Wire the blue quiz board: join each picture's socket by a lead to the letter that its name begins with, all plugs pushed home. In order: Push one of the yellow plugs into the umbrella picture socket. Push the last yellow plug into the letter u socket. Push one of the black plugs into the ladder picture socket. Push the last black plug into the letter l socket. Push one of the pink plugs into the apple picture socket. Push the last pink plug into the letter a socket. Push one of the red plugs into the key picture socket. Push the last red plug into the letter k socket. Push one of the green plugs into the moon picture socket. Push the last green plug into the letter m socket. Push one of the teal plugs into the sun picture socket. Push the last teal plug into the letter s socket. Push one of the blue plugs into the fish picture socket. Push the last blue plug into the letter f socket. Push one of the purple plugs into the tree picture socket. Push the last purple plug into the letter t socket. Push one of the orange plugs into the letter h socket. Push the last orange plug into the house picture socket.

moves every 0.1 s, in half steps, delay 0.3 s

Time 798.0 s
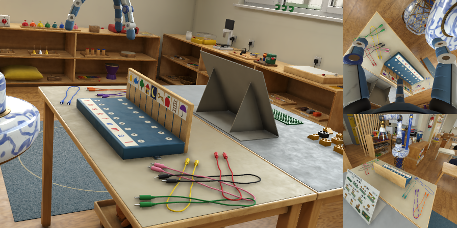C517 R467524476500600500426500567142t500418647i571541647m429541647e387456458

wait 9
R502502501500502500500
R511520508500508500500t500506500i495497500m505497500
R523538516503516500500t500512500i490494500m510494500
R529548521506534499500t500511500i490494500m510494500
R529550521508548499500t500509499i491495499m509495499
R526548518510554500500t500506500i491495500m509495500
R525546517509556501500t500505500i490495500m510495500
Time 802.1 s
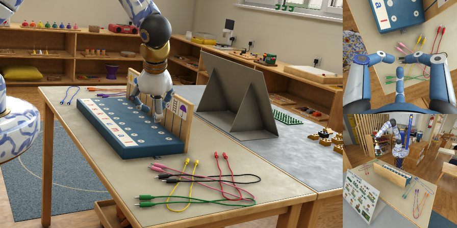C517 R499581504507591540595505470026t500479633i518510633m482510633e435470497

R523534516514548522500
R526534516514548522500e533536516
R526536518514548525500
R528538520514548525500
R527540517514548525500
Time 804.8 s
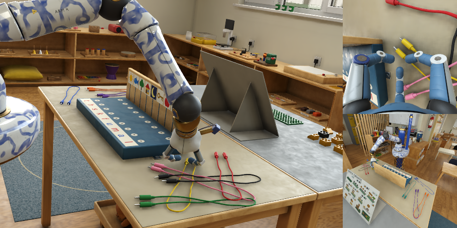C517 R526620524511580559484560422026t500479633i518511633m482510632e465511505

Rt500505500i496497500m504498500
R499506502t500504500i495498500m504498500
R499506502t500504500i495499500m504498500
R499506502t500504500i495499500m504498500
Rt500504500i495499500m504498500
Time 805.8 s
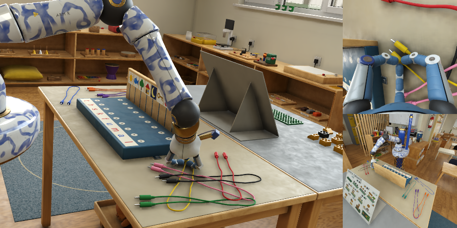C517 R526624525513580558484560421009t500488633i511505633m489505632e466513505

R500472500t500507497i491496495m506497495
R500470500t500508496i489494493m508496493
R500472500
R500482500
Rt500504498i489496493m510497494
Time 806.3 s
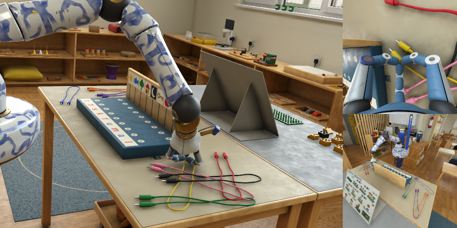C517 R526620525512580558484560421005t500490631i511506633m491504632e465510505

hold
hold
Ri489495492
hold
hold
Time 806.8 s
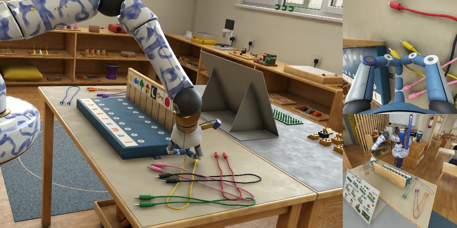C517 R526616525512580558484560421002t500493630i510504633m491503632e464508505

R489482495497496493500
R478466489493490485500
R472464488488482475500
R474472489483474466500e462452520
R476480488479472461500e461458524
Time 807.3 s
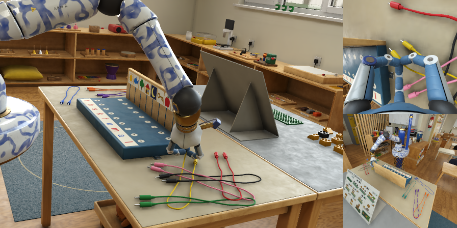C517 R525615525513580558486560421002t500493630i510504633m491503632e463506505

R475486490476470461500
R474490492473470462500
R474492499472470463500
R479492509471470465500
R485490518468470465500
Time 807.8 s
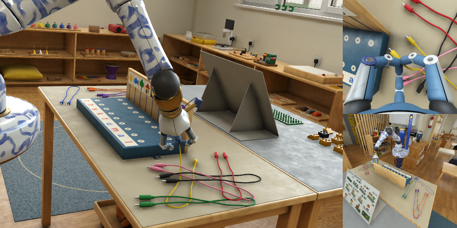C517 R519608521527583549522544413002t500493630i510504633m491503632e453493510

R489490526467472467500
R493488531466472469500
R494490533465470470500e438512567
R494490533464472472500
R497490535462472471500
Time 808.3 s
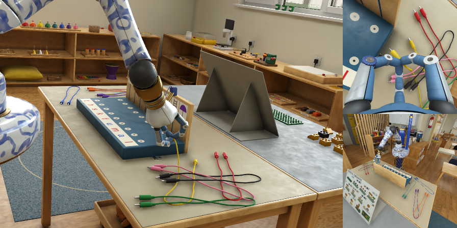C517 R514606524543583536556507417002t500493630i510504633m491503632e442488519

R497490535461472472500
R496490537458474476500
R496490537458474476500
R497490539457474477500
R497490542456474479500
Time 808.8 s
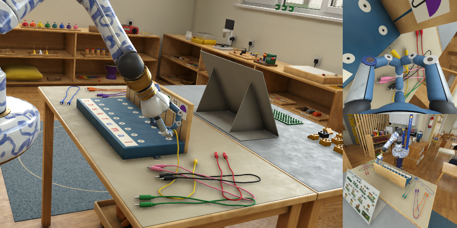C517 R513603532557580521572464441002t500493630i509504633m491503633e424494537

R497492542455476481500
R498492545455478483500
R497492547465484487500
R497492542476490493500
R500494524488494496500
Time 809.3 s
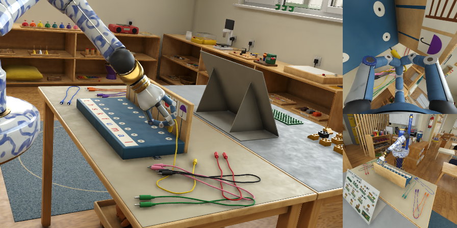C517 R512600542568573505572433482002t500493630i509504633m491503633e406504549

R500498507497498498500
hold
hold
hold
hold
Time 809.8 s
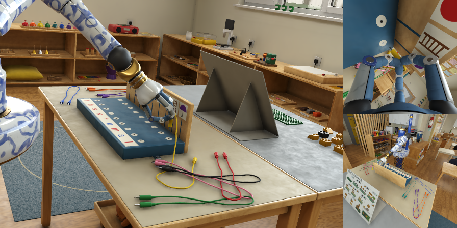C517 R512598550573568498568427502002t500493630i509504633m491503633e403504549

hold
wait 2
R501506498497498500500
R500514497494496498500
R500518497494494498500
R497516498494494498500
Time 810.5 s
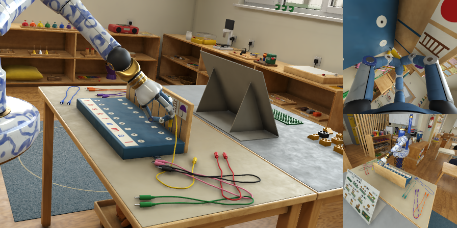C517 R512598550573568498568427502002t500493630i509504633m491503633e402505549

R498516496493496495500
R500514497495496497500
R501512498
R504510498498498499500
R504508498
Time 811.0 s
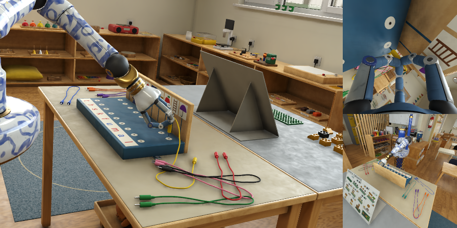C517 R512603549575566497566426510002t500493630i509504633m491503633e399513553

R501506498500500500500
R501506498
R498506499
hold
R500504500
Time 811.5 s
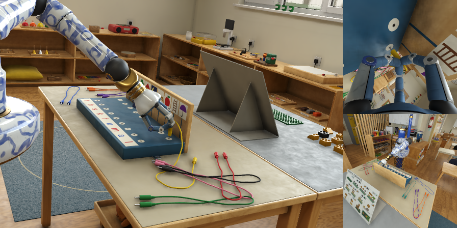C517 R512605548575566497566426511002t500493630i509504633m491503633e398518555

hold
R500502500
hold
R500506500
R500510500
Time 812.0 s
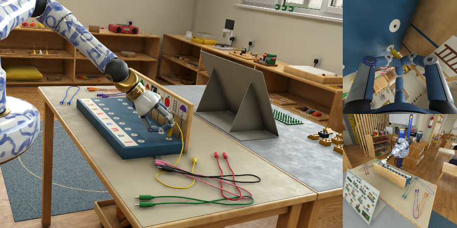C517 R512606548575566497566425511002t500494630i509504633m491504633e398519555

R499514502
R500514500
R500516500
R500518500
R500518500
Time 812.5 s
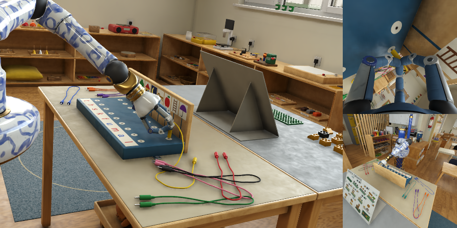C517 R512607548575566497566425511001t500494630i509505633m491504633e398521555

R502518501
hold
hold
R501502498t500501499i492494494m509495493
R500496500t500494501i499498497m502499496
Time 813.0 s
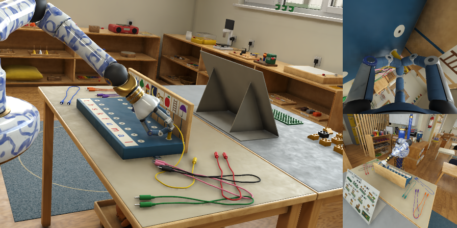C517 R512609549575566497566425511002t500495629i509506632m491505633e397523556

R498494499500500500500t500487504i507503500m494504499
R496492499t500485504i509505500m491506500
R493488500t500488503i510506501m490507501
R490482500t500495500i506503501m494504501e496474495
R486474500i502501501
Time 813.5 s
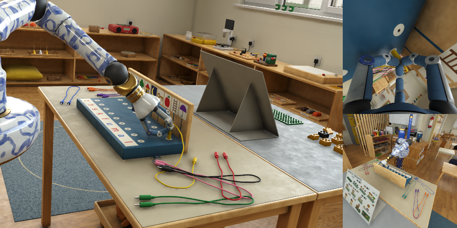C517 R512608548575566497566426511010t500487632i511506631m489506631e397522556

R483466500
R488452499
R497438500
R501424498
R501416498
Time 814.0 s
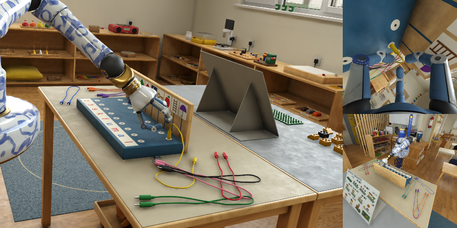C517 R508601549575566498566425511027t500479633i518510633m482511632e395515554

R501424498
R501438498
R501466498
hold
R502500501
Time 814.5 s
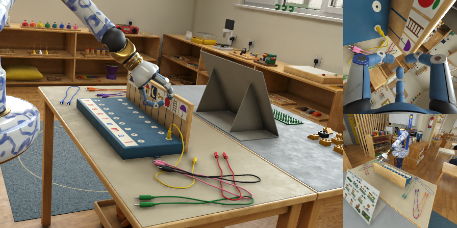C517 R508581549575566498566425511027t500479633i518510633m482511632e398490542

hold
hold
hold
B503492500
B508479500
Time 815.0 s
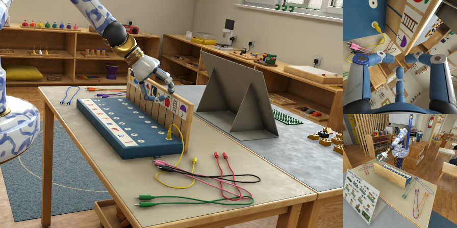C517 R508578549575566498566425511027t500479633i518510633m482511632e400484537

B513466500
B517457499
B519450500
B519448500
B519451500
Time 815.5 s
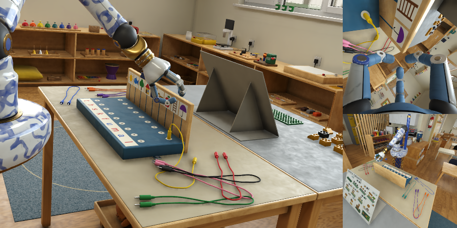C517 R519578544575566497566425511027t500479633i518510633m482511632e409484534

B516458499
B512469499
B507482500
hold
hold
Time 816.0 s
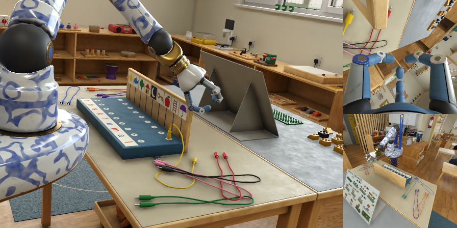C517 R545579534575566497566426511027t500479633i518510633m482511632e435484523

hold
hold
hold
hold
R487514491506502502500
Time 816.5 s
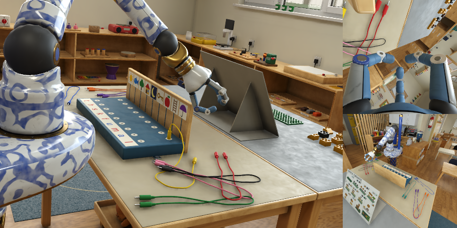C517 R547578533575566497566426511027t500479633i518510633m482511632e439484522

R475528483515506506500
R473528483529512511500
R478526482541520514500
R480524483545522519500
R480522486546522522500
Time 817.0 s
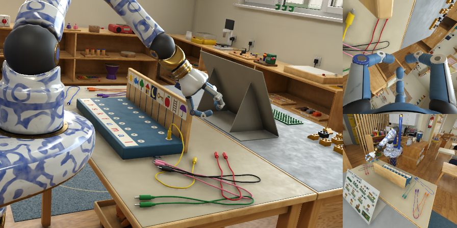C517 R544582531573568501568427503027t500479633i518510633m482511632e435488525

R482520487544524524500
R484518489543526525500
R485518487542526527500e560458452
R485518487539524528500e563462449
R486518488538524529500
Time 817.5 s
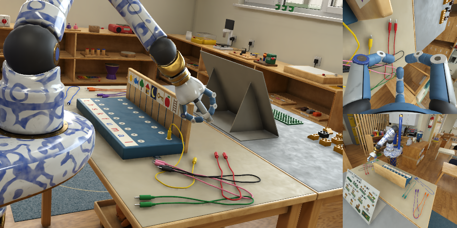C517 R538589528561577517576449459027t500479633i518510633m482511632e439486523

R488518489537526531500
R488518489535528534500
R488518489534528536500
R488520489531526536500
R490522490530526538500
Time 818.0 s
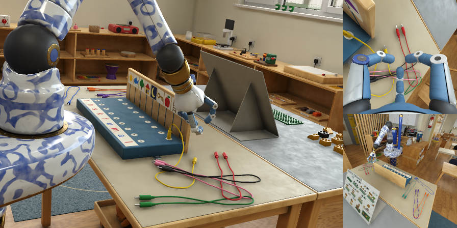C517 R534594525546583532569490428027t500479633i518510633m482511632e455478511

R492524490529528539500
R492526490527528541500
R494528491525528542500
R494530491522526542500
R494532491521526544500
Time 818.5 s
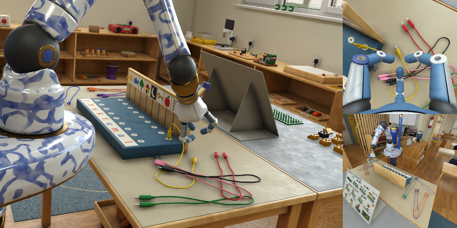C517 R531600523528584546543532416027t500479633i518510633m482511632e470477501

R496534492519526543500
R496538492515522535500
R493538493509514526500e535540502
R496524495504506512500
R498508499500502503500
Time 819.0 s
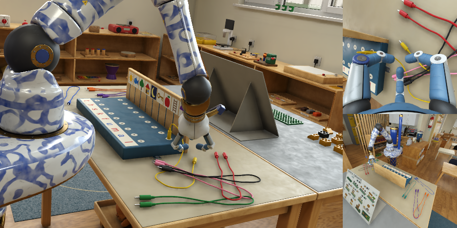C517 R529609521508581558503558419027t500479633i518510633m482511632e484485496

hold
hold
hold
hold
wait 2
R509508509500504500500
